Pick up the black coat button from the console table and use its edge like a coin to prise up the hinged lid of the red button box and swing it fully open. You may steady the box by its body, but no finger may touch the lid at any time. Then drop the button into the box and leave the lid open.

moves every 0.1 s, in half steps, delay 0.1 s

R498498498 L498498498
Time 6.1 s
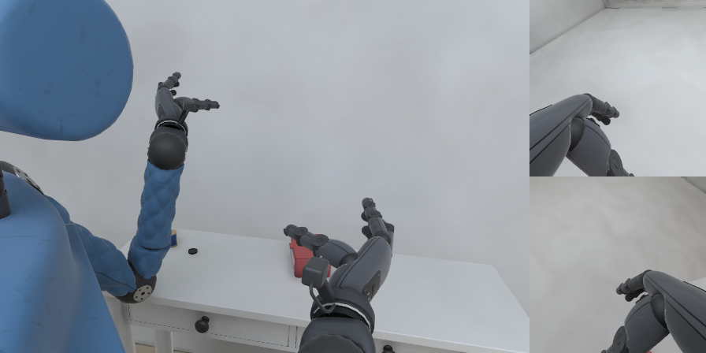C520 R524558365467490594594487532096t517487622i529606624m506607625r482607621e512628264 L459527467550486585581541459096t517513622i529394624m506393625r482393621e432619415

R498492498e490500508 L498490498e519500479
R496476496e475494519 L496476496e546490444
R496460496e465480523 L494460494e559472420
R496450496e467468525 L494448494502500498500e561452418
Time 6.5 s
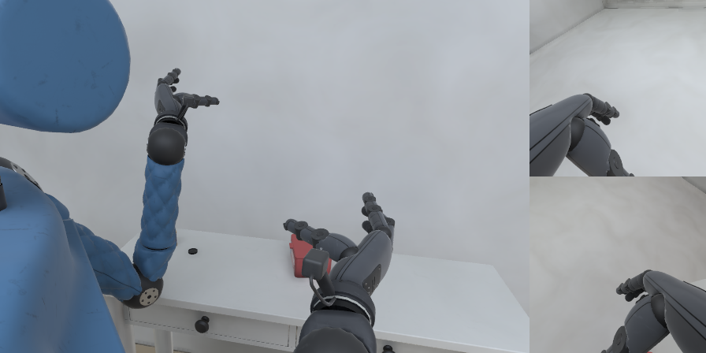C520 R524554364467490594594487532096t517487622i529606624m506607625r482607621e509627266 L459523467550486585581541459096t517513622i529394624m506393625r482393621e437618409

R498444498e475462529 L498444496e561440426
R500450500e479462523 L500452500e548440438
R500458500e478462513 L500458500e532446445
R500462500e476464509 L498460500e528444445
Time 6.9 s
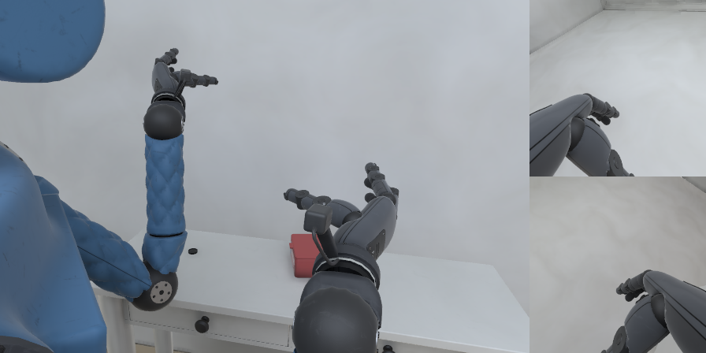C520 R524543364467490594594487532096t517487622i529606624m506607625r482607621e504619272 L458512467550485585582541459096t517513622i529394623m506393625r482393621e449606394

R500464500e474464507 L500464500e530440439
R500474500e472470501 L502476500498500500500e527444433
R500490498e478486503 Le524462447
hold
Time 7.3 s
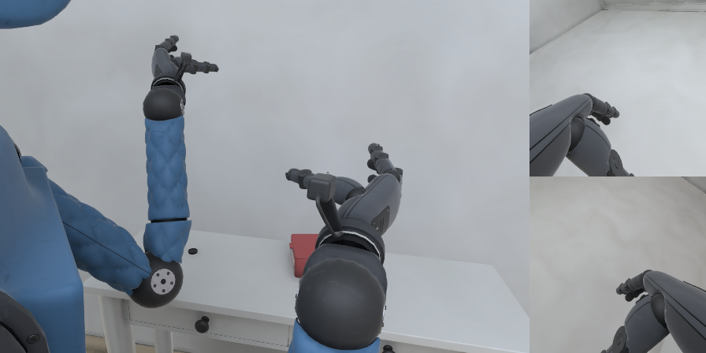C520 R524537364467490594594487532096t517487622i529606624m506607625r482607621e497611273 L459506467550486585581541459096t517513622i529394623m506393625r482393621e456592378

L500500500
L498496500
hold
hold
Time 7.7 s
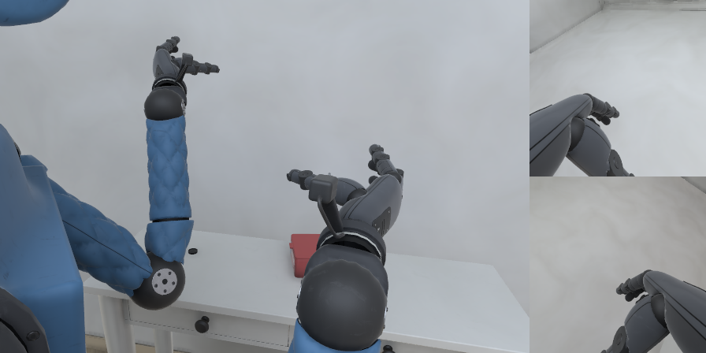C520 R524538365467490594594488532096t517487622i529606624m506607625r482607621e497612274 L459507467550486585581541459096t517513622i529394623m506393625r482393621e456592377

Lm500509501r500504501
Lm500534493r502523500
Li500501500m500555472r505557482
Lm500549458r504559456
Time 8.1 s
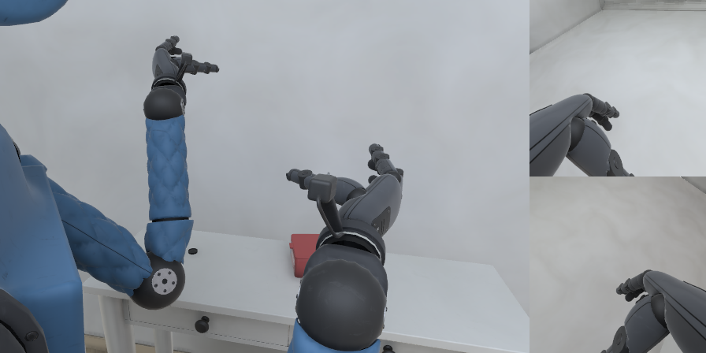C520 R524538364467490594594488532096t517487622i529606624m506607625r482607621e497612274 L459507467550486585581541459090t517513622i529394624m506418622r484410622e456592378

Lm500526463r502538451
Lm500508480
Lm500503492
Lm500501495r500500494
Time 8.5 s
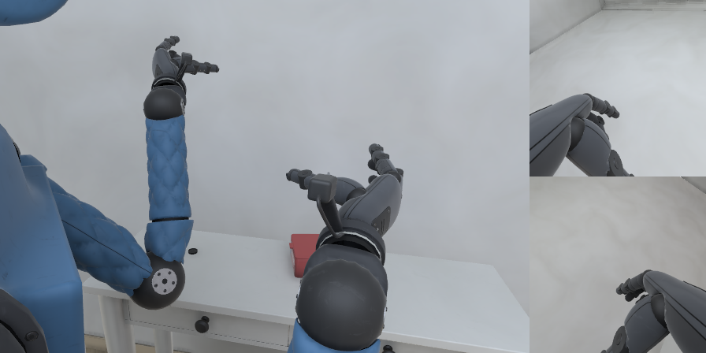C520 R524538364467490594594488532096t517487622i529606624m506607625r482607621e497612274 L459507467550486585582541459071t517513622i529395624m506456579r487460572e456592378

L498502502500500504500t500496501i499509501r500499496
L500516512498504510500t500491502i499514502e471524527
L501534522497510518500t500490501i499515497e436546556
L499554532495514528500t500488500i499513492e393564582
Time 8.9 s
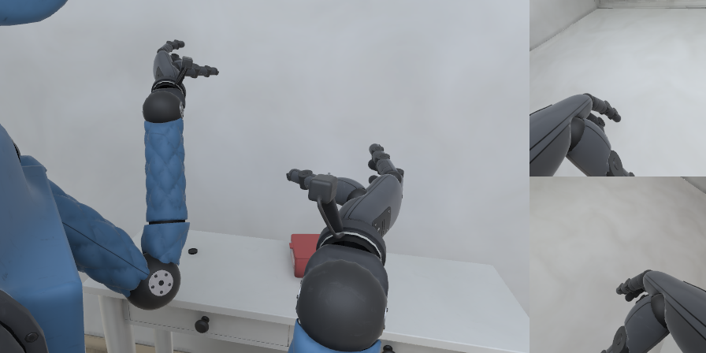C520 R524538364467490594594488532096t517487622i529606624m506607625r482607621e497612274 L460510469553489584578544457059t517507623i528406625m506456575r487460567e454594380

L497570536493516536500t500489495i499512486e354564596
L495582536492520540500t500488489i499511488e325552591
L495588530492522542500t500488485i499510492e328534567
L491590522492520544500t500489489i500505498e347518536
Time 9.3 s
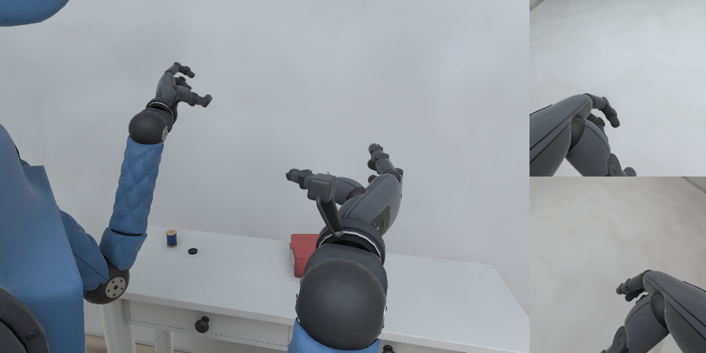C520 R524538365467490594594487532096t517487622i529606624m506607625r482607621e497612274 L460527476564509577557561445034t517491616i527424610m506456575r487460567e424607399

R500498498 L489592516492520544500t500489494i500503499e363506517
L486592511492522544500t500499500i500503499m500500499r500500499e368496509
L484594507490522544500t500501500i500501500e372486507
L482594501490520542500t500497499i500502500e378474505
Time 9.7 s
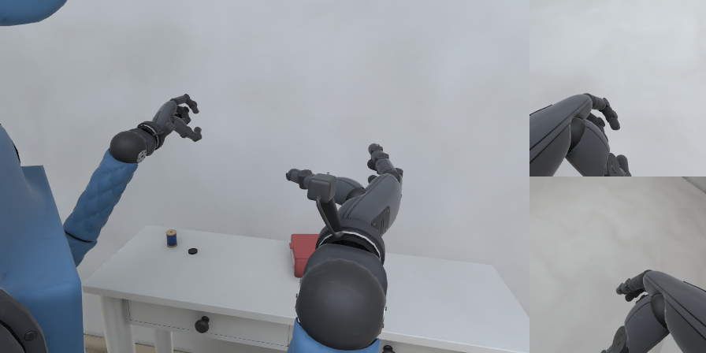C520 R524538365467490594594487532096t517487622i529606624m506607625r482607621e497612274 L458549480567536565525571435023t517482609i526429608m506456575r487460567e392609404

L482592497492520542500t501492497i500507498m500500499r500500499
L482592493492520544500t500500499i500501500
L482592489492520544500t500499500i500501500m500500501r500500501
L481592487492520544500i500497501m500500501
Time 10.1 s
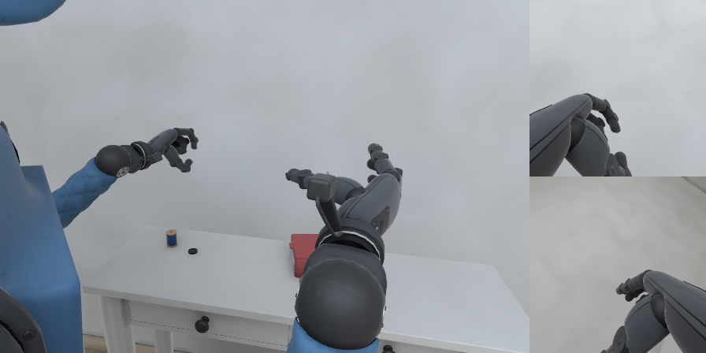C520 R524538365467490594594487532096t517487622i529606624m506607625r482607621e497612274 L454571479560561552491570429018t518478607i526432608m506456574r487460566e367602404

L481592485490520544500r500500501
L481592483490522544500e439438522
L483592481492522542500e449438526
L483592477492520542500e463442529
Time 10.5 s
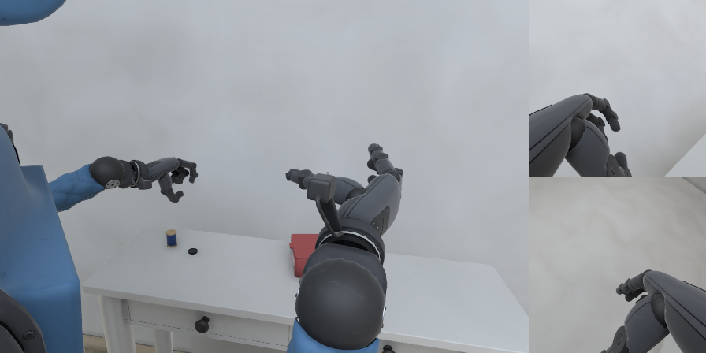C520 R524538365467490594594488532096t517487622i529606624m506607625r482607621e497612274 L449593476543582539458556429018t518477607i526430609m506456575r487460567e351591407

L485588477492518542500e479448533
L487576478491518538500e491458532
L489562480493516530500e499466530
L493548484495510522500e503476526
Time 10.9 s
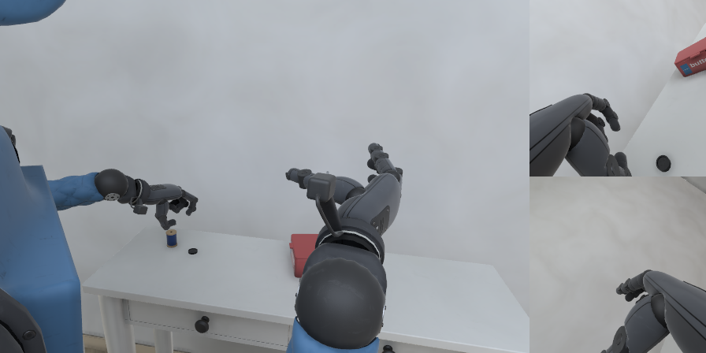C520 R524538365467490594594487532096t517487622i529606624m506607625r482607621e497612274 L445612471521593529434536434018t518477607i526430609m506456575r487460567e346580413

L496530488497506516500
L498512494
L500500496500502502500
hold
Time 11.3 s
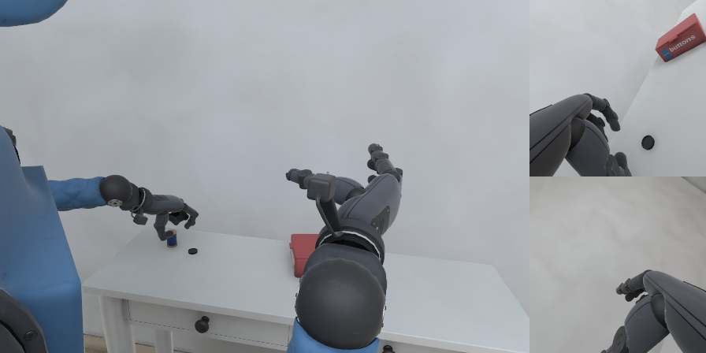C520 R524538365467490594594488532096t517487622i529606624m506607625r482607621e497612274 L444619469513595527428528436018t518477607i526430609m506456575r487460567e346576417

hold
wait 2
L498494496
hold
L500494496
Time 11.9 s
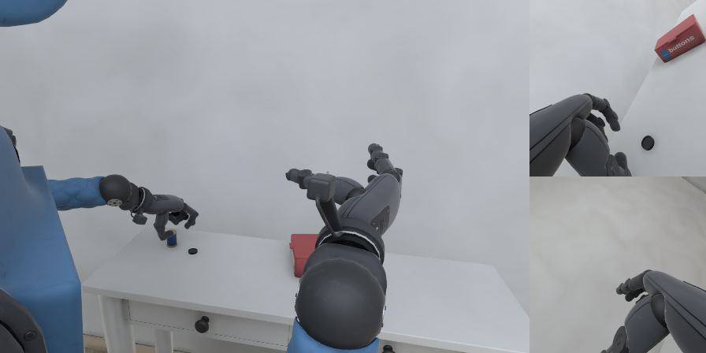C520 R524538365467490594594487532096t517487622i529606624m506607625r482607621e497612274 L444618469513595527428528436018t518477607i526430609m506456575r487460567e346576417

hold
hold
hold
L512506504492500504500
L526516507482500509500
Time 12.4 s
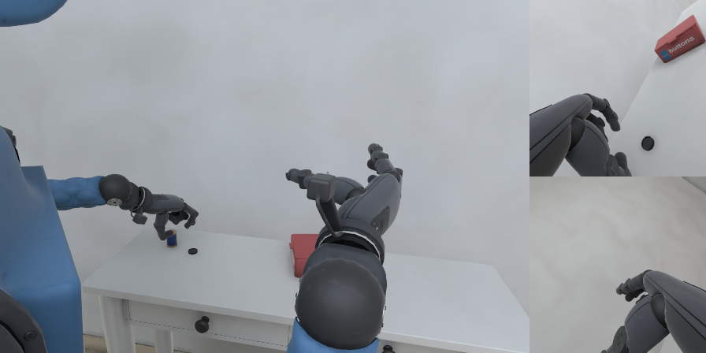C520 R524538365467490594594488532096t517487622i529606624m506607625r482607621e497612274 L445618469513595527428528436018t518477607i526430609m506456575r487460567e346576417

L532526511476500511500
L528536511474500513500
L520542509474500513500
L512544506478500511500
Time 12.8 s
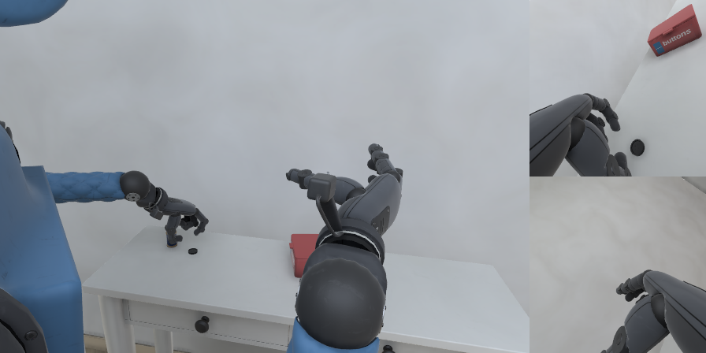C520 R524538365467490594594488532096t517487622i529606624m506607625r482607621e497612274 L451625471505599511426511433018t518477607i526430609m506456575r487460567e355572427

L506538502486500505500
L502528498
L500516496
L500508496502500500500
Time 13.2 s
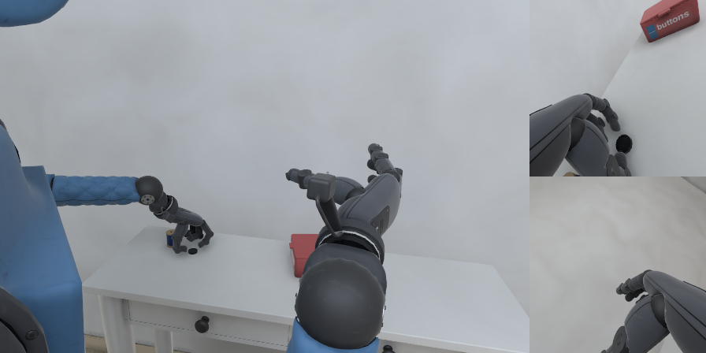C520 R524538365467490594594488532096t517487622i529606624m506607625r482607621e497612274 L452634472500600499426500433018t518477607i526430609m506456575r487460567e361575430

L500502498
hold
Li500499501
hold
Lt500498501i500502501
Lt500495500i500504500
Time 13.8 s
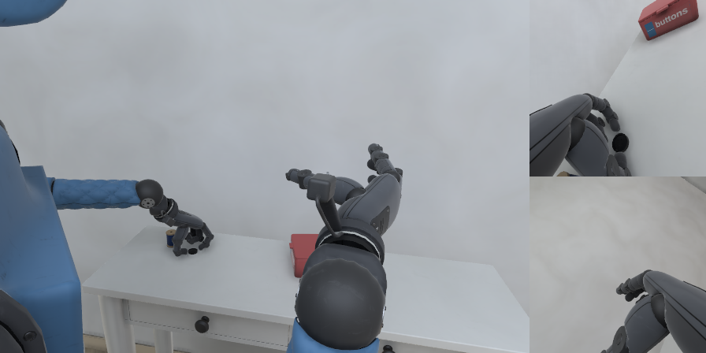C520 R524538365467490594594487532096t517487622i529606624m506607625r482607621e497612274 L452635472500600500426500433018t518477607i526431608m506456575r487460567e361576429

Li500505500
Li500505500
Lt500498500i500504500
Lt500502500i500501500
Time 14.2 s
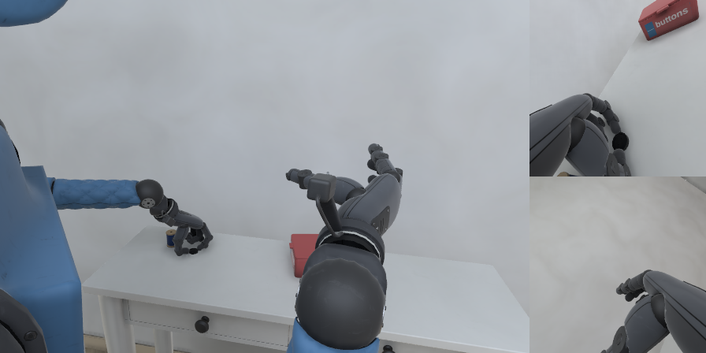C520 R524538365467490594594488532096t517487622i529606624m506607625r482607621e497612274 L452635472500600500426500433011t518473607i526435609m506456575r487460567e361576429

Lt500499499i500502499m500500499r500500498
Lm500500497r500500497
Lt500497499i500503499r500500497
L500490496t500497500m500500497r500500497
L502478496500496498500i500504500m500500497
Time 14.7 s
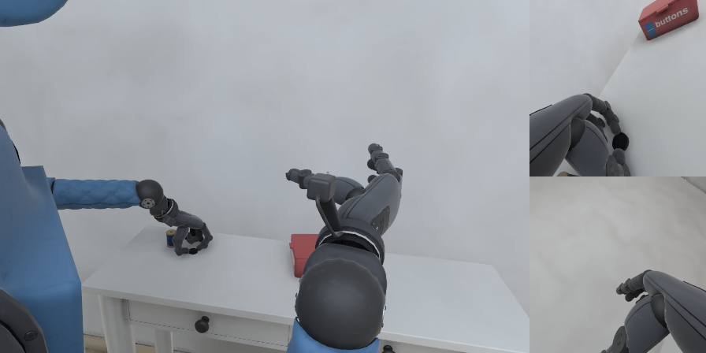C520 R524538365467490594594487532096t517487622i529606624m506607625r482607621e497612274 L452635472500600500426500432010t517473607i526436608m506456572r487460564e361576429

L510462496498488494500i500504499m500500497r500499498
L522452493494478490500t501497499i500504499m500500497r500500497
L544448488491468486500t501496499i500504499m500500497r500500497
L548458486493470486500t500497501i500503502m500500506r500501506
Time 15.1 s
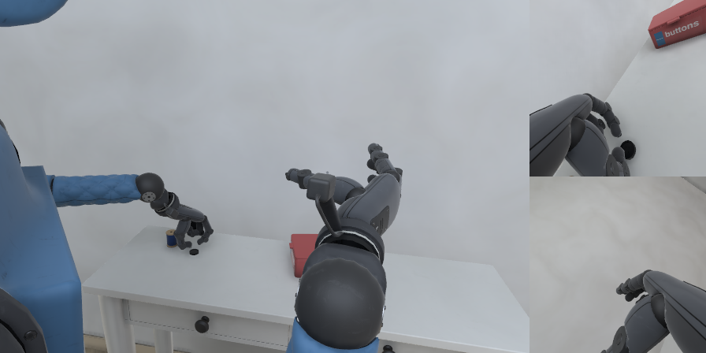C520 R524538365467490594594487532096t517487622i529606624m506607625r482607621e497612274 L455629471504600498433501426005t518470607i525441607m506456569r487459561e362576429

L528478491t500497501i500503502
L506492496t499497501i499503501
L498496498500500500500t499496500i499505500
Lt500496500i500505500
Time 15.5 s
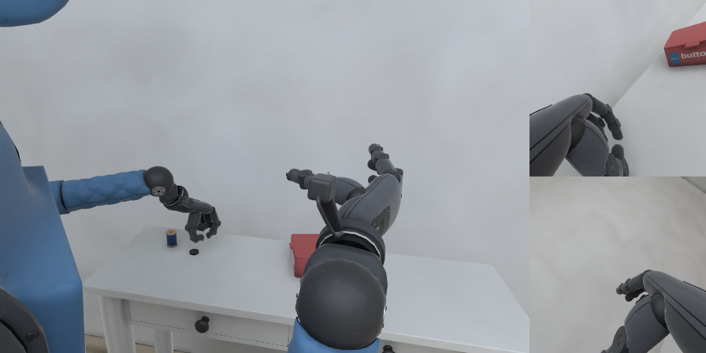C520 R524538365467490594594488532096t517487622i529606624m506607625r482607621e497612274 L462624469511599496443503418000t518466607i525445609m506456574r487460567e367581429

Lt500499500i500499500
L500492498502500500500t500507500i501489500
L498486496504502500500t500513501i502483500
L496474496508506500500t500513500i501485500
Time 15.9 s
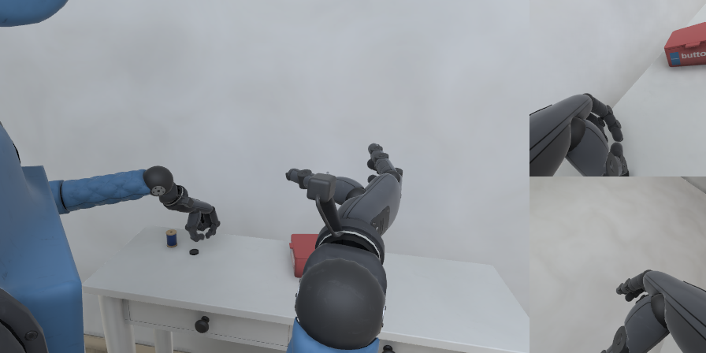C520 R524538365467490594594488532096t517487622i529606624m506607625r482607621e497612274 L462623469511599496443503418000t517465607i525445609m506456575r487460567e367581429

L490466496514508499500
L474464499522512499500
L456468502528514499500
L454488500528516499500
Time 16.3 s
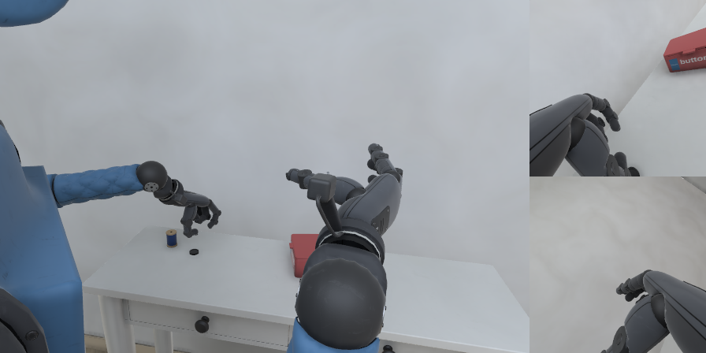C520 R524538365467490594594488532096t517487622i529606624m506607625r482607621e497612274 L459617470511599506438512422018t517477607i526430609m506456575r487460567e362577429

L462512499524514499500
L474524499520510499500
L482524499514508499500
L490514498508504500500
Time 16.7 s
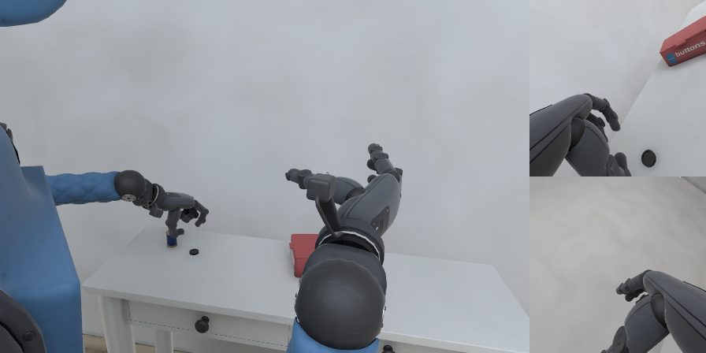C520 R524538365467490594594487532096t517487622i529606624m506607625r482607621e497612274 L451618471514596523431526432018t517478607i526430609m506456575r487460567e351574423

hold
hold
L506506496492500504500
L512518498484500509500
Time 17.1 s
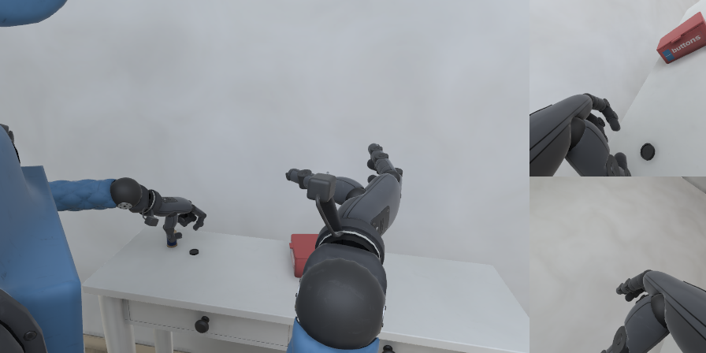C520 R524538365467490594594488532096t517487622i529606624m506607625r482607621e497612274 L450621471514596526430528434018t517478607i526430609m506456575r487460567e350576421

L516526499480500513500
L514530499477500515500
L510532500475500515500
L506532500476500513500
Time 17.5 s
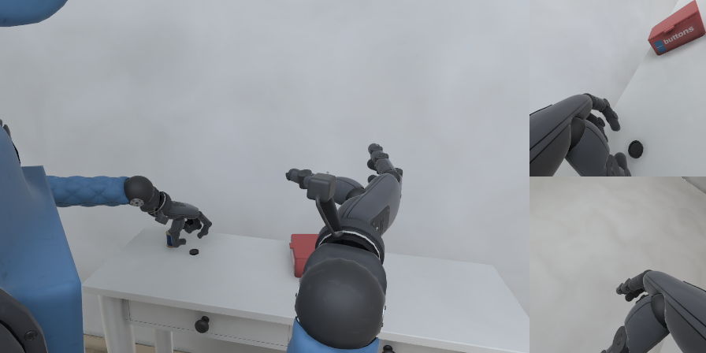C520 R524538365467490594594488532096t517487622i529606624m506607625r482607621e497612274 L452627471506599512428512431018t517478607i526430609m506456575r487460567e357573428

L502528498486500507500
L500522498
L500516496
L500508496500500500500
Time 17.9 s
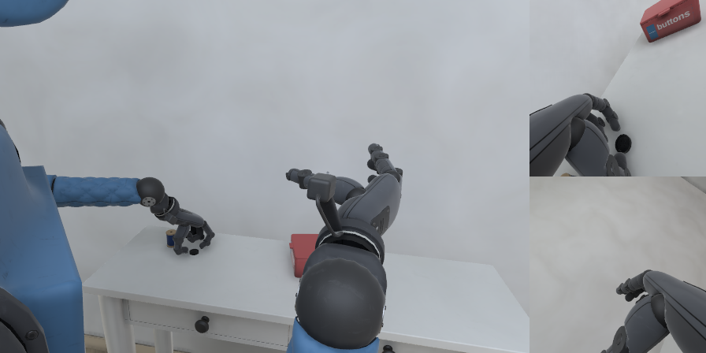C520 R524538365467490594594488532096t517487622i529606624m506607625r482607621e497612274 L453634471499600500428500431018t517478607i526430609m506456575r487460567e361575430

hold
hold
Lt500495500i500505500
L498500498
hold
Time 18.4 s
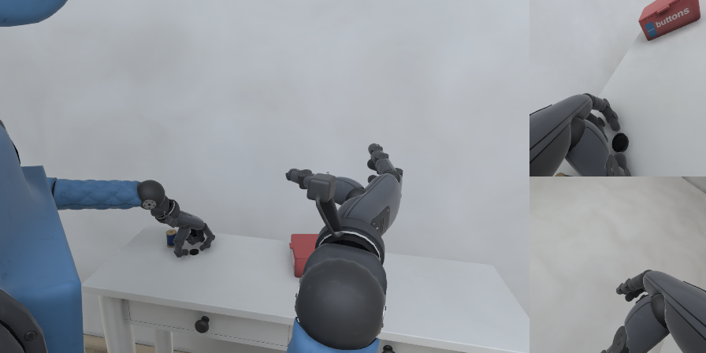C520 R524538365467490594594487532096t517487622i529606624m506607625r482607621e497612274 L453635470500600500428500431017t517477607i526431609m506456575r487460567e362576429

Li500504500
Li500504500
Lt500498500i500504500
Lt500501500i500500501
